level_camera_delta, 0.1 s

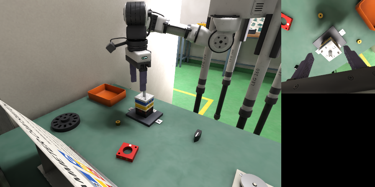R -12 236 523, 0 100 0, -41 0 91, 74. Base. Camera 390, -1 47 88, 100 1 0

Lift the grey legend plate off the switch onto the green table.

R519505510500458500500 B500500500
